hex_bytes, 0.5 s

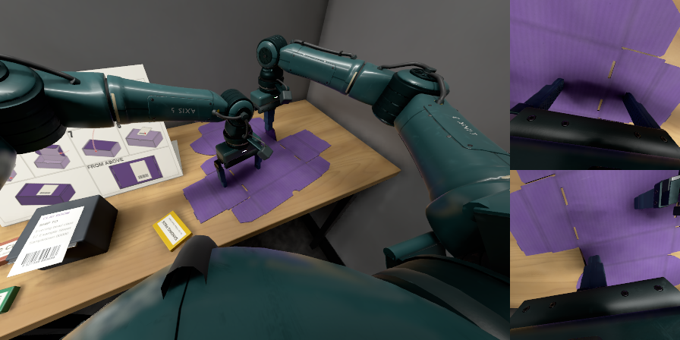R 46 319 492, 2 100 1, -81 2 -59, 0. L -41 383 338, 0 100 0, -81 0 -59, 110. Base. Head -16 48. Camera 398, 0 74 68, 100 0 0

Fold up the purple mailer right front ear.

C9A51E79E800800800FEF800800800800800800000800800800800800
